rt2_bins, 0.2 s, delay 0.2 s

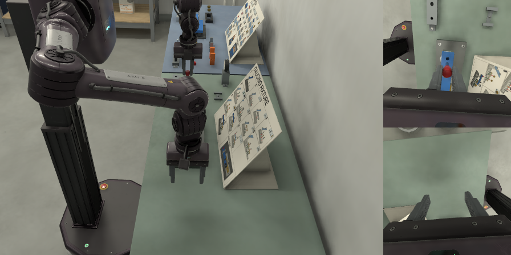R 412 -418 1042, 0 0 -100, -100 0 0, 70. L 395 135 1068, 0 0 -100, 100 0 0, 18. Base. Camera 421 -1049 1754, 0 77 -64, 100 2 3

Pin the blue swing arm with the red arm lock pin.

0 129 129 129 128 128 128 92 128 130 128 128 128 128 255 128 128 128
